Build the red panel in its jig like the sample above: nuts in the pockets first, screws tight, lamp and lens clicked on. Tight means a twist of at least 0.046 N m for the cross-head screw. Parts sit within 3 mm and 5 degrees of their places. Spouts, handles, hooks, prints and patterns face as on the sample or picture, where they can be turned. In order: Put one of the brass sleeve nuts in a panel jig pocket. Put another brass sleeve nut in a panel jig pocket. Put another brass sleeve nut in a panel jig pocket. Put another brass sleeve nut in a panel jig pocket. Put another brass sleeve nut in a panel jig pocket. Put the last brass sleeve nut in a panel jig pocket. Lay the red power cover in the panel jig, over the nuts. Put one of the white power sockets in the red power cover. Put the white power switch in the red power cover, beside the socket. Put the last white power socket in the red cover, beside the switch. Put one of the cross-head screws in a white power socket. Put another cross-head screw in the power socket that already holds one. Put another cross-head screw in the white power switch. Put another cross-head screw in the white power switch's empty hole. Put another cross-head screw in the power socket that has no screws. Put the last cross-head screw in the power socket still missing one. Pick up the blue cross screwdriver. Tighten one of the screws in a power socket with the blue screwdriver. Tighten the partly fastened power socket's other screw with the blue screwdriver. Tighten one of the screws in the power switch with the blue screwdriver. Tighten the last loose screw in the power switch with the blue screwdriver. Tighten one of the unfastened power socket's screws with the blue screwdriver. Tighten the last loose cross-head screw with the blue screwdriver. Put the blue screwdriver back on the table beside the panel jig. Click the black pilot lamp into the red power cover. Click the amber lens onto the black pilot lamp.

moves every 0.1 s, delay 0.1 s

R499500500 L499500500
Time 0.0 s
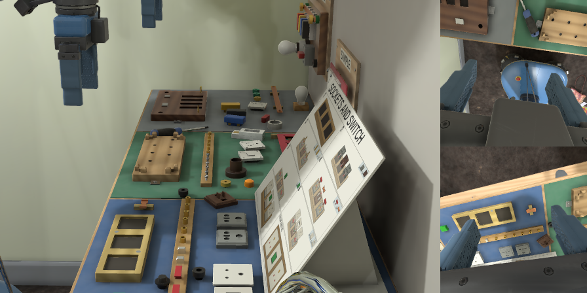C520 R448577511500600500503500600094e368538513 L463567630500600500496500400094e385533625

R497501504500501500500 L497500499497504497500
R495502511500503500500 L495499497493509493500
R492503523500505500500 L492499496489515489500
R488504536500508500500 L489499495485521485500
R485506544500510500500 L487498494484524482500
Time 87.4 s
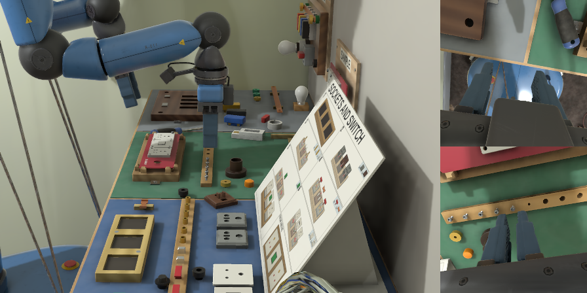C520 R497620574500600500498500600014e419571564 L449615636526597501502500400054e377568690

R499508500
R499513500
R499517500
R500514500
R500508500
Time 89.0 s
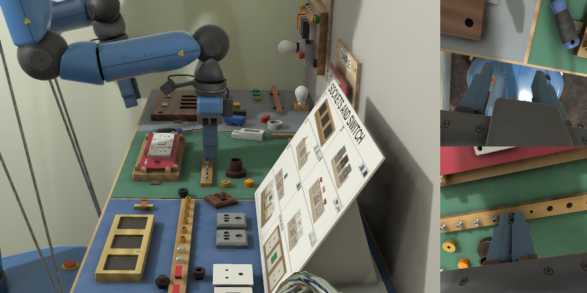C520 R497625574500600500498500600006e418571564 L450615636526597501502500400054e377568690

R475478519
R464486526
R457496530500500500500
R456500532
R459501530
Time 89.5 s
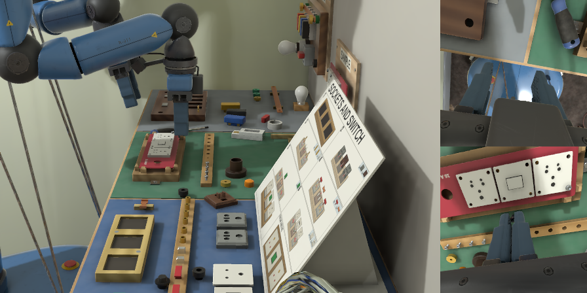C520 R479617587501600500498500600006e406573563 L449615636526597501502500400054e377568690

R470505521
R483508512
R493506505
hold
hold
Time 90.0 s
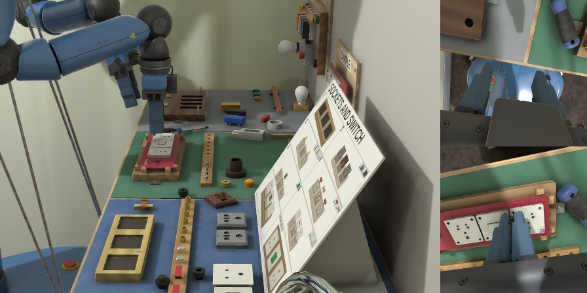C520 R468620594500600500498500600006e396573560 L449615636526597501502500400054e377568690

R500500500
R500501501
R499503501
R499505501
R500506500
R500505500
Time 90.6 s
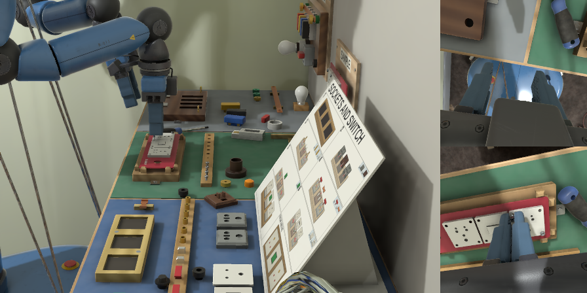C520 R468621595500600500498500600006e396573560 L449615636526597501502500400054e377568690

R499505500
R500504500
R500502500
hold
hold
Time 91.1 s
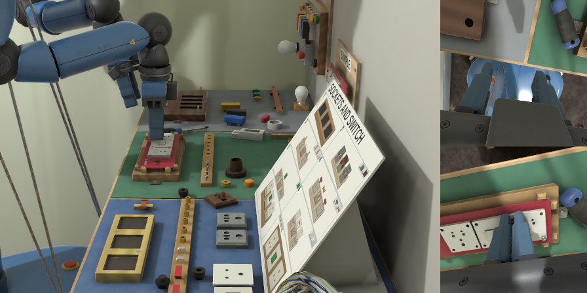C520 R468624595500600500498500600006e396573560 L449615636526597501502500400054e377568690

hold
R500499500500500500510
R500499500500500500508
hold
R500500500
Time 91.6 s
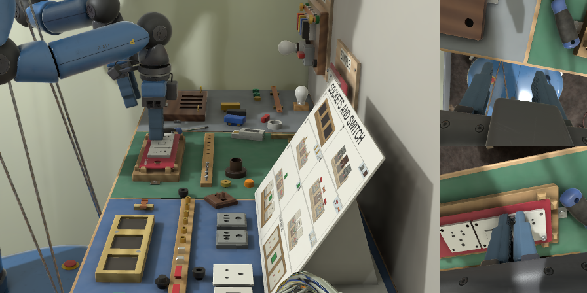C520 R468623595500600500498500600015e396573560 L449615636526597501502500400054e377568690

hold
hold
hold
hold
R500490500
R502482498
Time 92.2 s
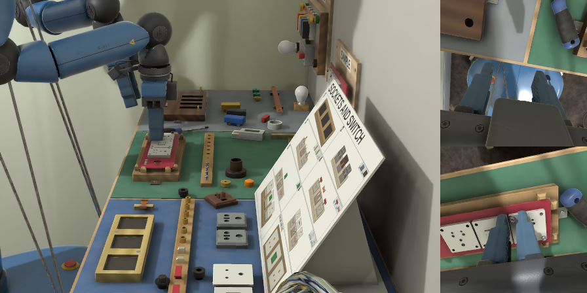C520 R467623595500600500498500600014e396573560 L449615636526597501502500400054e377568690

R513487488
R525495477
R531499472
R533500470
R533500470
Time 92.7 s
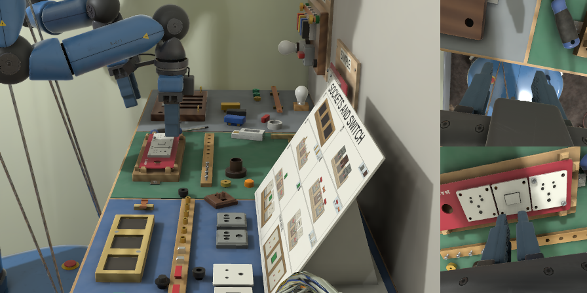C520 R479618585500600501498499600014e402573562 L449615636526597501502500400054e377568690

R532499470
R531499471
R528500474
R519503483
R510506491
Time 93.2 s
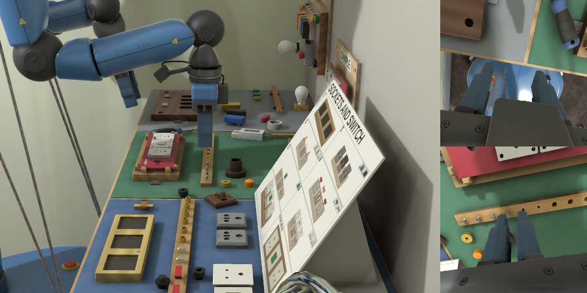C520 R496619570500600501498499600014e416572563 L449615636526597501502500400054e377568690

hold
R500501499
hold
hold
R500504500
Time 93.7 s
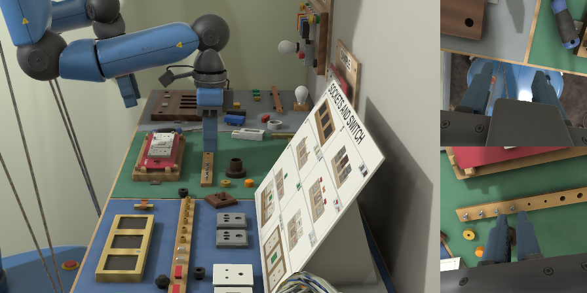C520 R498620568500600500498500600014e418571563 L449615636526597501502500400054e377568690

R500508500
R499513500
R499517500
R499514500
R500507500
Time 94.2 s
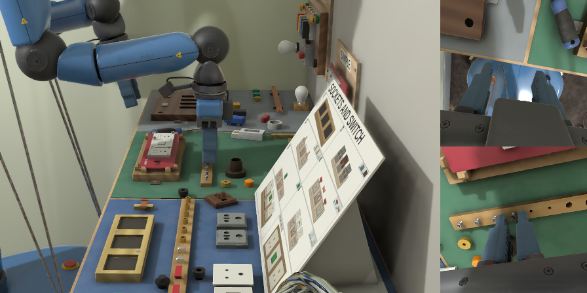C520 R497627568500600500498500600014e418571563 L449615636526597501502500400054e377568690

R500503500
hold
hold
R500499500500500500486
hold
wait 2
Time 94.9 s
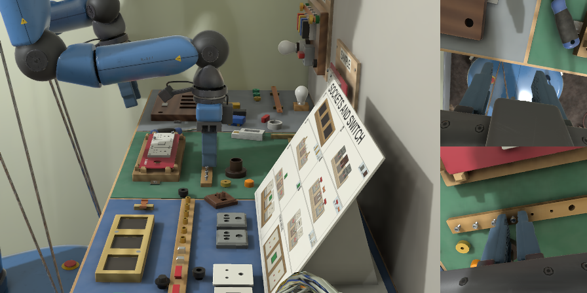C520 R497628568500600500498500600014e417571563 L449615636526597501502500400054e377568690

hold
hold
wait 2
R500490500
R498480502
R491477511
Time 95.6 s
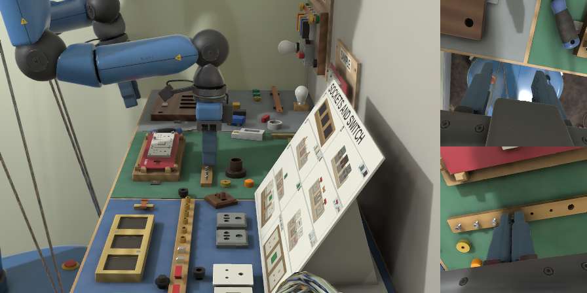C520 R497626568500600500498500600006e417571563 L449615636526597501502500400054e377568690

R483479521
R475487530
R470496536
R469499537
R471501534
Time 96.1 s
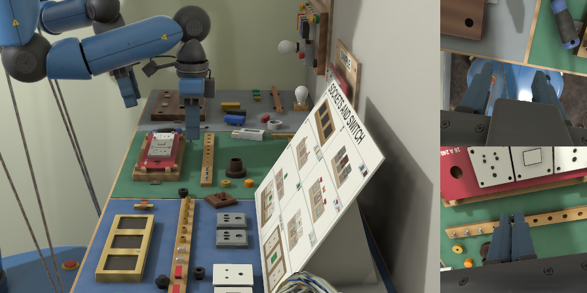C520 R486618581500600500498500600006e409573564 L449615636526597501502500400054e377568690

R480505524
R490508513
R496506506
hold
hold
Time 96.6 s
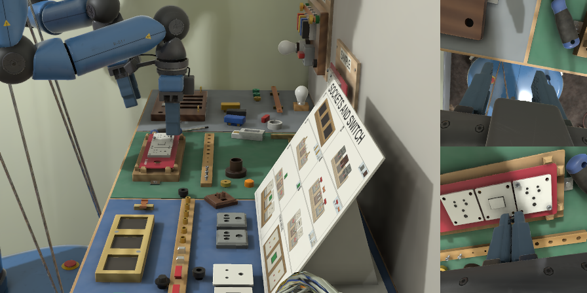C520 R477620592500600500498500600006e403573563 L449615636526597501502500400054e377568690

hold
R500502500
R499505500
R499506500
R500506500
R500505500
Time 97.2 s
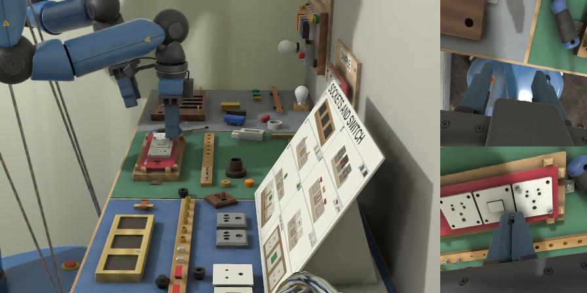C520 R476622592500600500498500600006e403573563 L449615636526597501502500400054e377568690

R500504500
hold
hold
hold
hold
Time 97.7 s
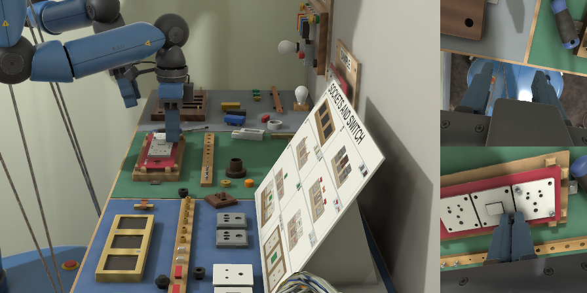C520 R477624592500600500498500600006e402573563 L450615636526597501502500400054e377568690

R500499500500500500510
R500499500500500500508
hold
hold
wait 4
R500490500
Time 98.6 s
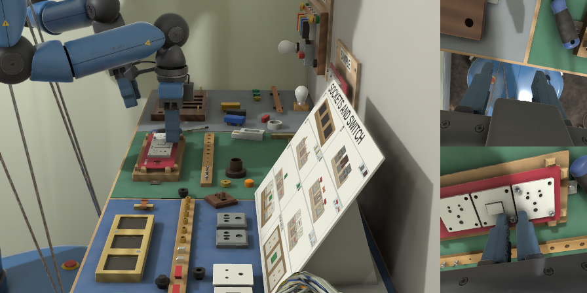C520 R477623592500600500498500600014e402573563 L449615636526597501502500400054e377568690

R501482497
R510487483
R520495467
R524499459
R526500457
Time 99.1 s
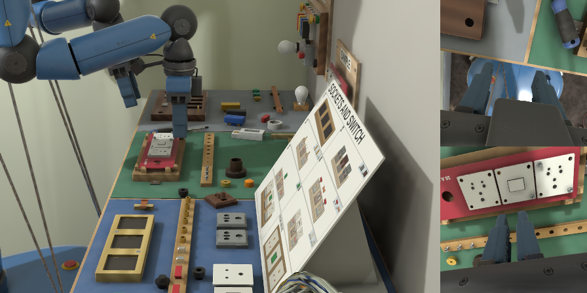C520 R483618582500600501498499600014e405573563 L449615636526597501502500400054e377568690

R526500457
R523500461
R516503472
R509506484
R504505494
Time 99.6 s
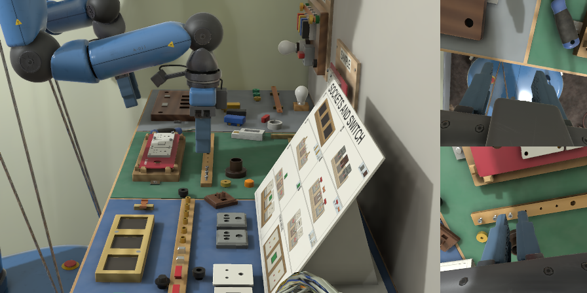C520 R495619563500600501498499600014e415572562 L450615636526597501502500400054e377568690

hold
R500500500
hold
hold
R499504500
R499508500
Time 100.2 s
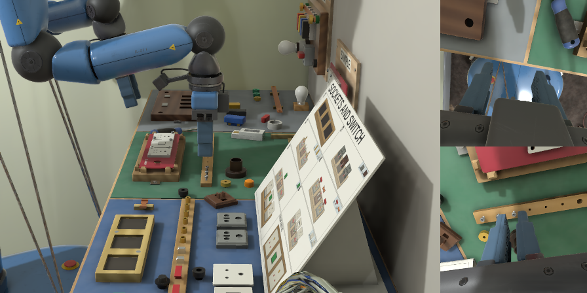C520 R495620562500600500498500600014e416572562 L449615636526597501502500400054e377568690

R499513500
R500517500
R500514500
R500507500
R500503500
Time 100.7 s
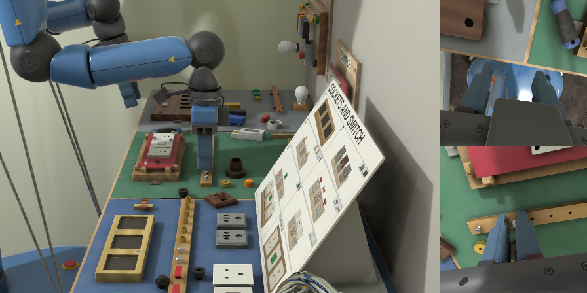C520 R495627562500600500498500600014e415572562 L449615636526597501502500400054e377568690

hold
hold
R499499500500500500486
hold
hold
hold
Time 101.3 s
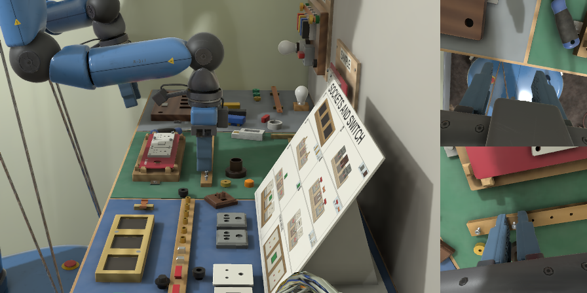C520 R495628562500600500498500600008e415572562 L449615636526597501502500400054e377568690

hold
hold
R500490500
R499481501
R491477507
R482478513
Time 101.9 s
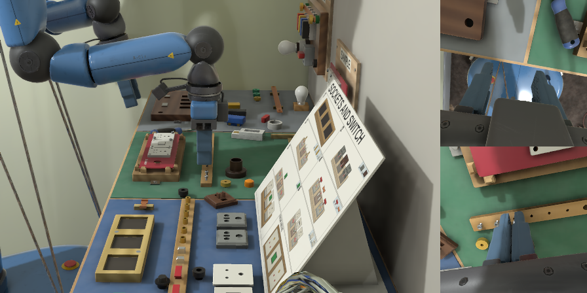C520 R495624562500600500498500600006e415572562 L449615636526597501502500400054e377568690

R473486519
R466496524
R464500526
R464500526
R466500525
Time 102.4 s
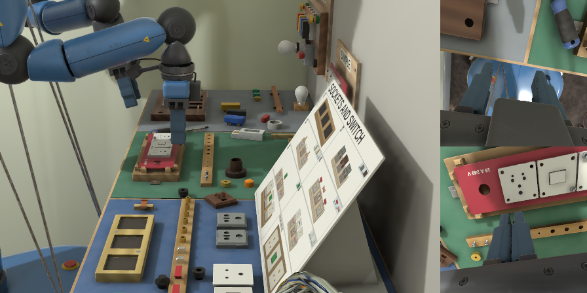C520 R479617573501600500498500600006e401573562 L449615636526597501502500400054e377568690

R469501522
R479505514
R490508507
R497506503
R499502501
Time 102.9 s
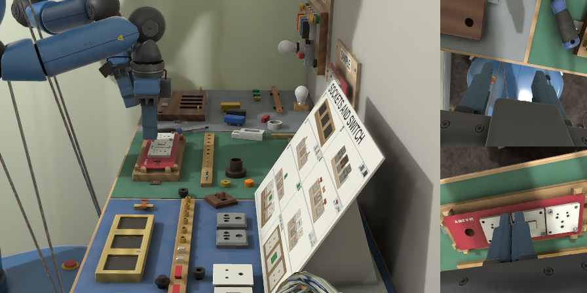C520 R466619582500600500498500600006e390572559 L449615636526597501502500400054e377568690

hold
hold
R500502500
R500505501
R500506501
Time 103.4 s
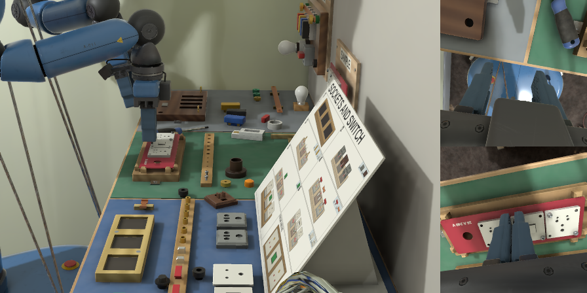C520 R465621582500600500498500600006e390572559 L449615636526597501502500400054e377568690

R500506500
R500506499
R500507499
hold
hold
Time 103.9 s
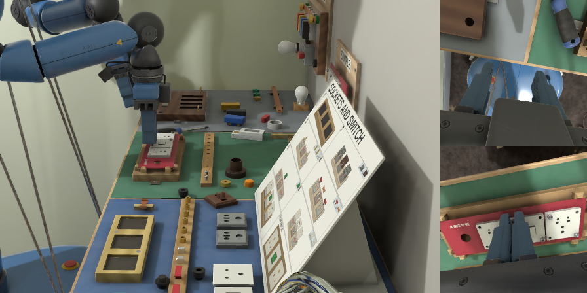C520 R465621583501600500498500600006e389572558 L449615636526596501502500400054e377568690

R500504499
R500502499
R500504499
R499507499
R499504500
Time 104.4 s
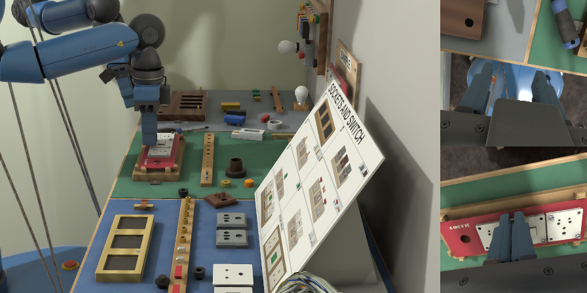C520 R465623582500600500498500600006e389572558 L450615636526597501502500400054e377568690

hold
hold
R500499500500500500510
R500499500500500500508
hold
hold
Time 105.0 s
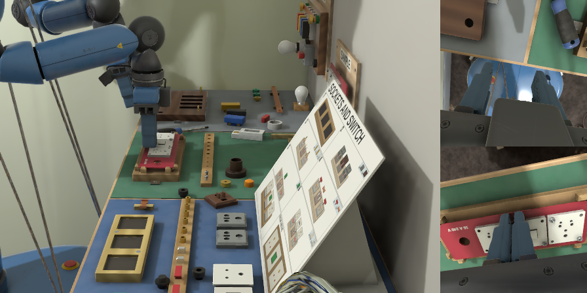C520 R465623582500600500498500600010e389572558 L450615636526597501502500400054e377568690

hold
hold
R500491500
R502482498
R514486488
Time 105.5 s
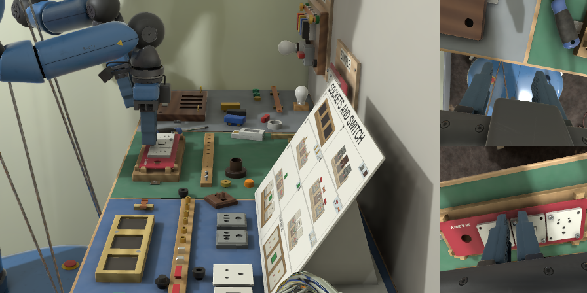C520 R465620582500600500498500600014e389572558 L449615636526597501502500400054e377568690

R527495477
R533500471
R535500470
R536500470
R535500470
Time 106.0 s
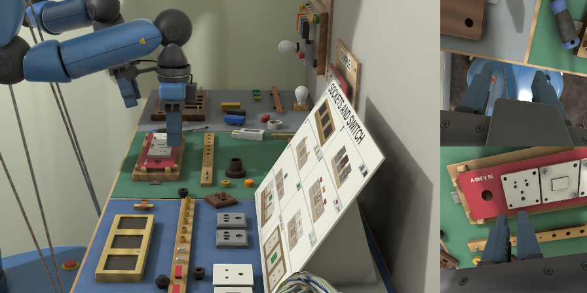C520 R482618569500600501498499600014e401573562 L450615636526597501502500400054e377568690

R534499471
R531500473
R521503482
R510506491
R504504496
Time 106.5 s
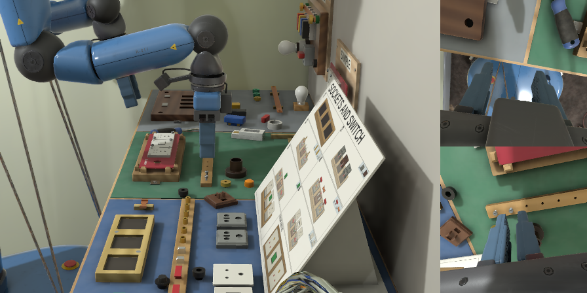C520 R497619556500600500498500600014e418571561 L450615636526597501502500400054e377568690

R501501499
hold
hold
hold
hold
R499504500
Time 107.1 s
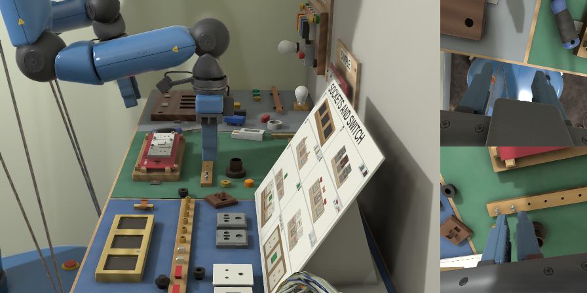C520 R498620556500600500498500600014e418571561 L449615636526597501502500400054e377568690

R499509500
R500514500
R500516500
R499513500
R500508500
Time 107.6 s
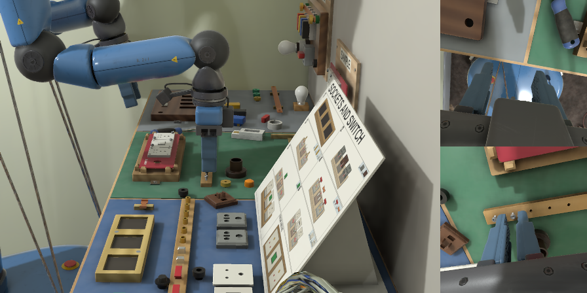C520 R497626556500600500498500600014e418571561 L449615636526597501502500400054e377568690

hold
R500500500
R500500500500500500486
hold
R500499500
hold
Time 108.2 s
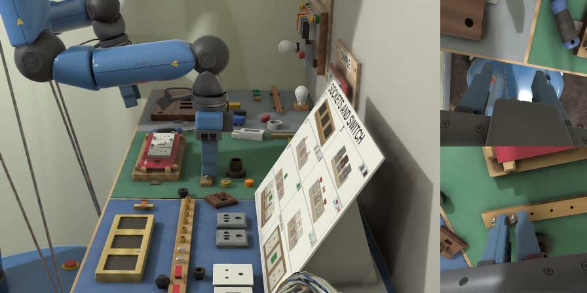C520 R498628556500600500498500600013e418571561 L449615636526597501502500400054e377568690

hold
hold
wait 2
R500490500
R498481502
R491477511
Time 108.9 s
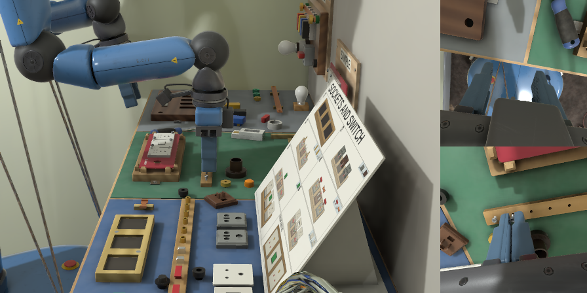C520 R498625556501600500498500600006e418571561 L450615636526597501502500400054e377568690

R483478521
R475486530
R470496536
R469500538
R471501535
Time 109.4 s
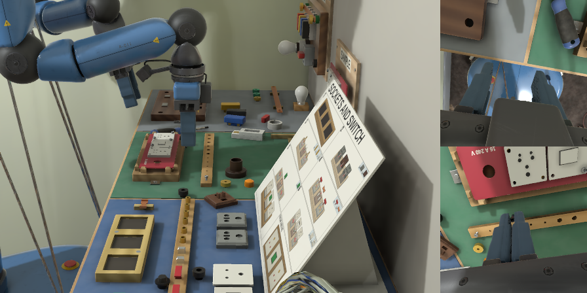C520 R485617570501600500498500600006e408573563 L449615636526597501502500400054e377568690

R480505524
R489508513
R496506506
hold
hold
